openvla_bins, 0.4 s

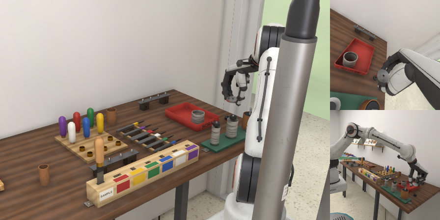R 290 -51 1622, -5 90 43, -45 -41 79, 44, tips 21 32 177, 33 99 178, 9 97 178, -14 59 81, -31 59 73. Base. Camera 1512, 4 -91 -40

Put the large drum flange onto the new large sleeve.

160 134 80 128 128 128 56 128 128 128 128 128 128 128 128 128 128 130 127 128 128 128 128 128 128
